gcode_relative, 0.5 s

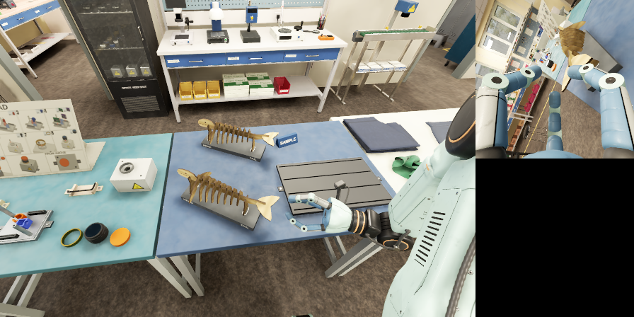R 327 -1 147, 47 88 -8, -5 -6 -100, 40, tips 0 -28 147, 24 14 146, -24 14 146. Base. Camera 51 199 662, 68 -10 -73, -14 -99 0

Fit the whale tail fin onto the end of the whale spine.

G91 G1 X-0.6 Y-2.0 Z11.3 A0.3 B0.0 C-0.1 S39.6
